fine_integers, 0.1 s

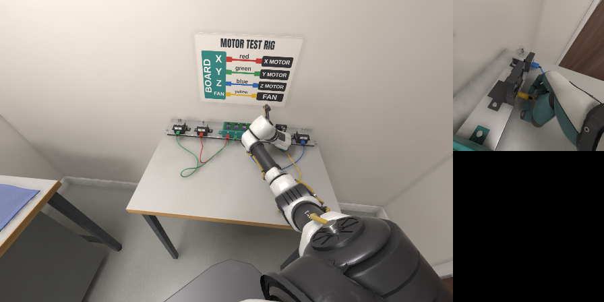R 451 -615 26, 33 -27 -90, -64 -77 0, 10, tips 17 29 107, 18 65 108, 7 44 71, -10 41 62, -21 39 58. Base. Head -34 45. Camera 76 -51 631, 56 -40 -72, -56 -83 2
45051,-61454,2564,27532,-10027,6172,978,1744,2935,10718,1772,6466,10770,657,4360,7052,-1026,4118,6204,-2130,3877,5768,0,0,0,-5980,7767

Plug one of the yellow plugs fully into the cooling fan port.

45028,-61455,2518,27544,-10027,6157,1315,1732,2722,10666,1703,6770,10804,658,4306,7447,-1027,4120,6396,-2092,3894,5922,-19,5,1,-5982,7767
